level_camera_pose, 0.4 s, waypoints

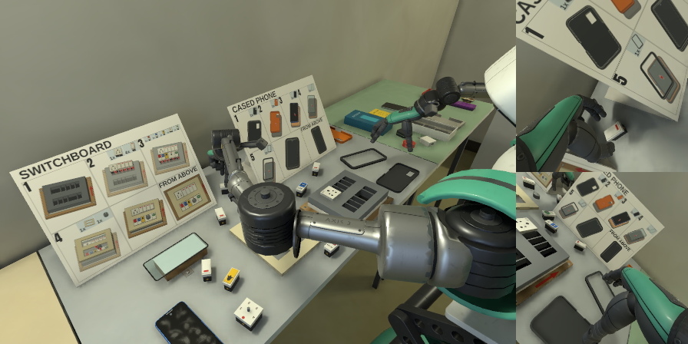R 431 509 871, 0 100 0, -83 0 56, 96, tips 15 -12 123, 21 106 124, 4 106 125, -13 107 122, -28 104 102. L -115 571 783, -11 99 -2, 17 0 -99, 48, tips 15 -15 125, 24 -78 126, 6 -78 125, -10 -40 66, -22 -39 59. Camera 633, -1 58 82, 100 2 0
R608627468500600500417500556096t500500500i500500500m500500500r500500500l500500500 L471643446489599498517500401048t500500500i500500500m500500500r500500500l500500500

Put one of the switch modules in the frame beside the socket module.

L472644446489599498517500401039t500493500i500505500m500505500r500500499
